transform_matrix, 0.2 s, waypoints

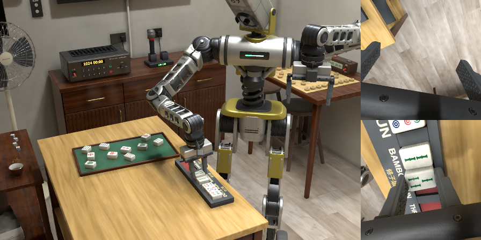R 470 -162 45, -6 9 -99, 58 -81 -11, 38. L 506 197 377, 0 0 -100, 0 100 0, 110. Base. Camera 1840 98 903, -88 -21 -42, -22 97 -2
right matrix: 0.811 0.581 -0.061 0.470 0.584 -0.806 0.091 -0.162 0.004 -0.109 -0.994 0.045; gripper: 0.038
left matrix: -1.000 -0.001 0.000 0.506 -0.001 1.000 0.000 0.197 0.000 0.000 -1.000 0.377; gripper: 0.110
base: 0.000 0.000 0.000

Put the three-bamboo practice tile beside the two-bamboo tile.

right matrix: 0.811 0.582 -0.058 0.472 0.585 -0.807 0.085 -0.164 0.002 -0.103 -0.995 0.041; gripper: 0.029
